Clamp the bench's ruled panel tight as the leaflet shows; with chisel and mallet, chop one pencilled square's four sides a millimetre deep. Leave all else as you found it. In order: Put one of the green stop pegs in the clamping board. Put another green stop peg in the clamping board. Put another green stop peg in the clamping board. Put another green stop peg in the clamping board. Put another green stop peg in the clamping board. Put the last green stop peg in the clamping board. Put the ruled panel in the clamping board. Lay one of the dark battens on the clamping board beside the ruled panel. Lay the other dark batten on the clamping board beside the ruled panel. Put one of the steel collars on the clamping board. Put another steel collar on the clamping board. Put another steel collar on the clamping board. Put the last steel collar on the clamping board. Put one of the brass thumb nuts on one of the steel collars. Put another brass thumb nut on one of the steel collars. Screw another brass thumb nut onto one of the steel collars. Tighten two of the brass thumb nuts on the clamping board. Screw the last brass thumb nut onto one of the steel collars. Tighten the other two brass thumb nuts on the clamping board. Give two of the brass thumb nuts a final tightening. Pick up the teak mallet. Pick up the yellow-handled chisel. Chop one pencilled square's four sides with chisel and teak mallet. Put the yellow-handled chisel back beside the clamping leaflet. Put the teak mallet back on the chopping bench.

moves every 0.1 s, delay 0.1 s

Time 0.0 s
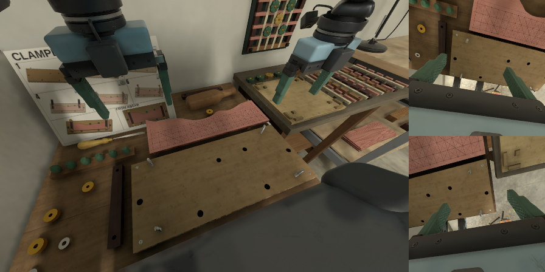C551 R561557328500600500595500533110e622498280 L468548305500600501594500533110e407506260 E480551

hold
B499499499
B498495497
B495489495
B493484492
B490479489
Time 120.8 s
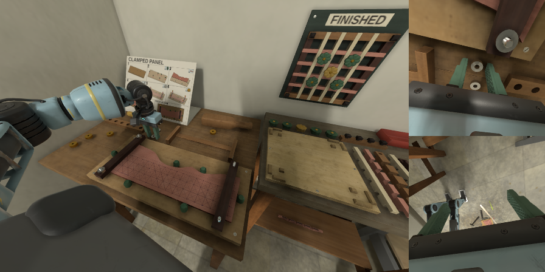C541 R617574235500600500588500452110e627539161 L442609372500600501406500535035e390551315 E529541

hold
hold
hold
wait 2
L505489497
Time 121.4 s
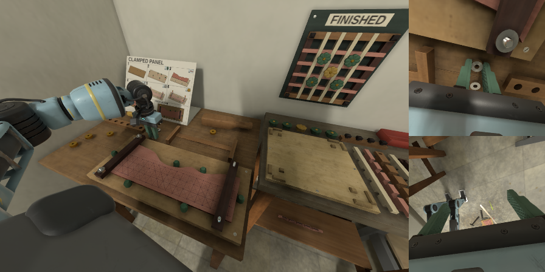C541 R617574235500600500588500452110e627539161 L442609372500600501406500535021e390551315 E529541

L511478492
L524476484e505491504
L536481477e510492507
L542484473e515495510
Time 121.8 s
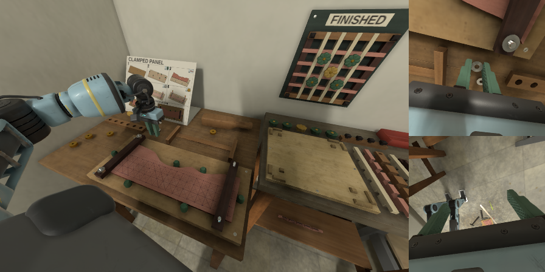C541 R617574235500600500588500452110e628539161 L447602368500600501406500535021e390549316 E529541

L543486472e516496510
L543488472
L543489473
L543491472
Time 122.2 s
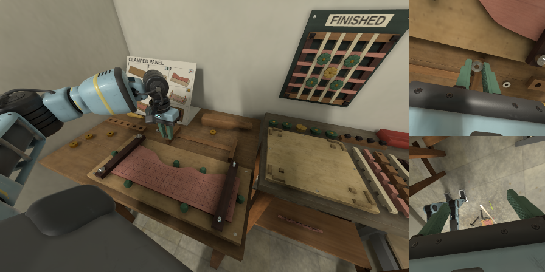C541 R617574235500600500588500452110e627539161 L466596356500600501406499535021e398548320 E529541

L543492472
L543493472e532495513
L543493472e534495512
L543494471e537497511
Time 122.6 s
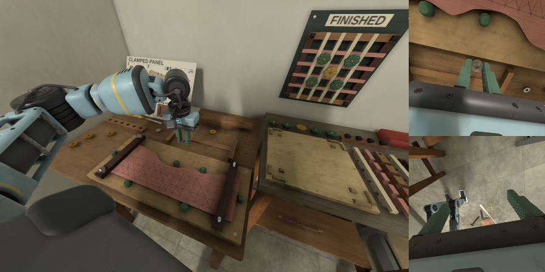C541 R617574235500600500588500452110e627539161 L484592344500600501406499535021e410546326 E529541

L544495472e538496509
L544498472e539496507
L544499472
L543503472
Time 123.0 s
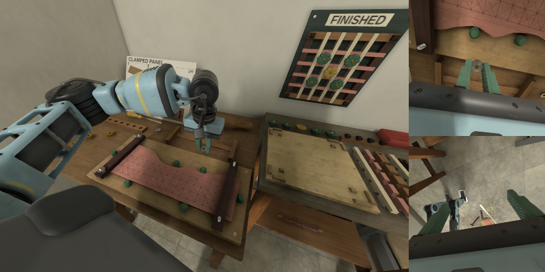C541 R617575235500600500588500452110e627539161 L506591330500600501406500535021e432545331 E529541

L542503473
L536503477
L527503482
L514502490
